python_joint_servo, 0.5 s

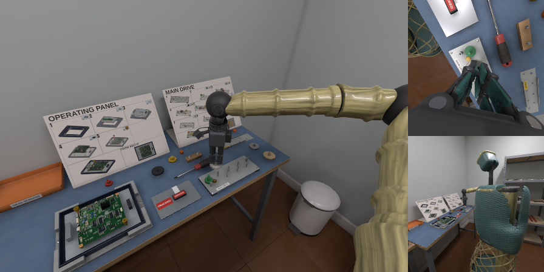R joints 115 59 68 122 100 83 -3, 620 -254 116, 0 0 -100, 89 -45 0, 7. Torso joints 591. Base. Head -20 35. Camera 133 -30 606, 77 -27 -58, -33 -94 0
arm.servo_j([2.001, 1.023, 1.184, 2.121, 1.752, 1.441, -0.058])
arm.gripper.move(0.007)
torso.move(0.591)
base.move(0.000, 0.000, 0.000)
head.move(-0.341, 0.619)

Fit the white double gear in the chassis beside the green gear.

arm.servo_j([1.960, 1.046, 1.169, 2.127, 1.702, 1.419, -0.069])
arm.gripper.move(0.000)
torso.move(0.590)
